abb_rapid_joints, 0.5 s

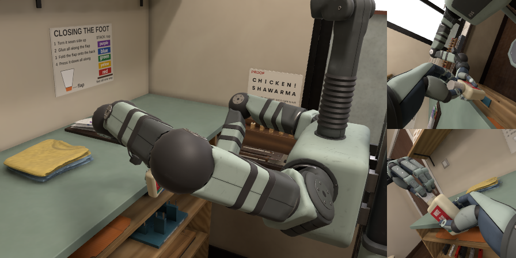R joints 98 19 43 118 -58 37 -33, 455 112 867, 5 100 -8, 97 -3 23, 23, tips 13 19 105, 18 54 106, 3 53 106, -11 52 102. L joints 140 51 49 102 19 -61 -114, 442 137 934, 13 -32 -94, 36 90 -26, 16, tips 13 -25 104, 18 -53 105, 3 -54 105, -11 -48 102. Torso joints 536. Base. Camera 15 841 1331, 39 -85 -35, -90 -43 4
T_ROB_R: MoveAbsJ [97.6,19.4,43.2,118.2,-58.4,36.9,-32.8], vmax, fine, tool0;
T_ROB_R: g_MoveTo 22.6;
T_ROB_R: Set_thumb [13.1,18.6,105.1];
T_ROB_R: Set_index [17.8,54.2,106.1];
T_ROB_R: Set_middle [3.3,53.2,105.6];
T_ROB_R: Set_ring [-11.0,51.6,102.5];
T_ROB_L: MoveAbsJ [140.0,50.9,48.5,102.3,19.4,-60.7,-113.6], vmax, fine, tool0;
T_ROB_L: g_MoveTo 15.9;
T_ROB_L: Set_thumb [12.6,-24.7,104.1];
T_ROB_L: Set_index [17.9,-52.9,105.0];
T_ROB_L: Set_middle [3.2,-53.6,105.1];
T_ROB_L: Set_ring [-10.6,-47.7,102.4];
Set_torso [536.1];
Set_base [0.0,0.0,0.0];

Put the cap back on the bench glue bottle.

T_ROB_R: MoveAbsJ [97.7,19.6,43.1,118.4,-58.5,36.8,-32.9], vmax, fine, tool0;
T_ROB_R: g_MoveTo 7.5;
T_ROB_R: Set_thumb [14.2,43.2,97.8];
T_ROB_R: Set_index [16.4,40.8,100.8];
T_ROB_R: Set_middle [3.8,47.1,102.8];
T_ROB_R: Set_ring [-10.6,48.4,101.4];
T_ROB_L: MoveAbsJ [140.9,41.7,43.2,95.5,16.5,-72.9,-128.7], vmax, fine, tool0;
T_ROB_L: g_MoveTo 0.8;
T_ROB_L: Set_thumb [12.7,-44.7,97.1];
T_ROB_L: Set_index [17.0,-39.4,100.1];
T_ROB_L: Set_middle [3.7,-46.3,102.3];
T_ROB_L: Set_ring [-10.6,-47.6,102.4];
Set_base [0.0,-0.1,0.0];
